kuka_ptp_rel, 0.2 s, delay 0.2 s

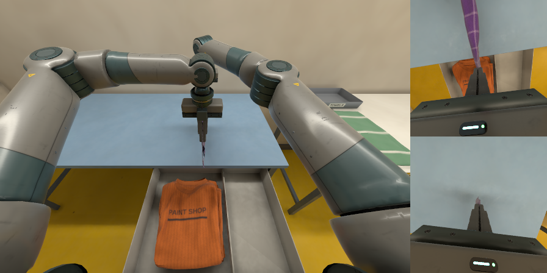R joints 97 -3 -93 35 -88 89 39, 811 5 1032, 12 0 -99, 0 -100 0, 2. L joints 102 19 -92 108 101 -88 89, 521 10 1032, 0 0 -100, -1 -100 0, 2. Torso joints 698. Base. Head 0 45. Camera 139 1 1425, 70 0 -71, 0 -100 0

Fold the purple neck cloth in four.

R: PTP_REL {A1 -0.02, A2 -0.23, A3 -0.02, A4 -0.45, A5 0.00, A6 -0.01, A7 -0.22}
R: GRIP(0.0)
L: PTP_REL {A1 -0.01, A2 0.05, A3 0.01, A4 0.03, A5 -0.01, A6 0.01, A7 -0.02}
L: GRIP(0.0)
